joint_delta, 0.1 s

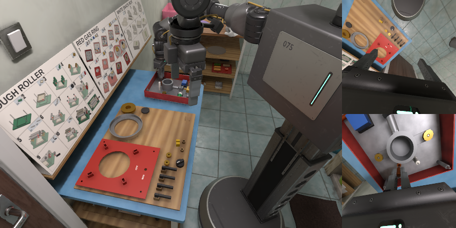R joints 83 84 -118 74 -56 8 127, 314 -721 87, 0 0 -100, 70 71 0, 10. L joints 143 -9 -118 89 -52 53 -167, 455 -48 487, 0 0 -100, 0 100 0, 110. Torso joints 854. Base. Camera 621 331 779, -24 -69 -69, -94 33 0

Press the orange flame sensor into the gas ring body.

R500499500499500502501490 B500500500
